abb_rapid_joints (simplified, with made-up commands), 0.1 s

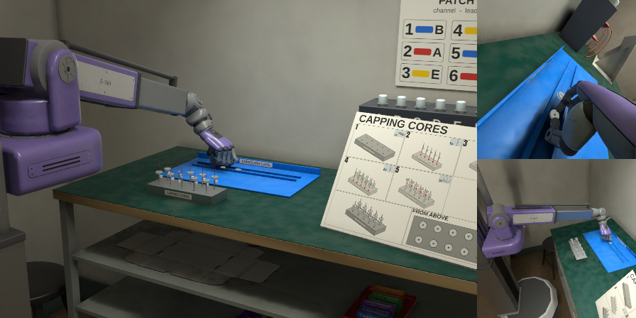R joints -14 75 274 -37 -82 105, 786 75 805, 0 0 -100, 13 -99 0, 0, tips 18 33 104, 19 61 104, 7 32 77, -8 29 69, -17 31 60. Torso joints 703. Base. Camera -695 -1067 1341, 78 57 -26, 59 -81 0
MoveAbsJ [-14.5,74.9,274.3,-37.0,-81.7,104.7], v10, fine, tool0;
g_MoveTo 0.0;
Set_thumb [17.6,33.1,104.3];
Set_index [18.6,61.0,104.3];
Set_middle [6.9,31.8,76.7];
Set_ring [-8.1,28.8,69.4];
Set_little [-16.5,30.6,60.5];
Set_torso [703.4];
Set_base [0.0,0.0,0.0];

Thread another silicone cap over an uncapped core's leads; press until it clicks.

MoveAbsJ [-14.4,75.1,273.9,-37.0,-81.9,104.5], v20, fine, tool0;
g_MoveTo 0.3;
Set_thumb [17.6,37.3,101.5];
Set_index [19.5,55.9,101.9];
Set_middle [6.9,31.8,72.7];
Set_ring [-8.2,27.8,65.4];
Set_little [-16.5,30.6,57.5];
Set_base [0.0,0.1,0.0];
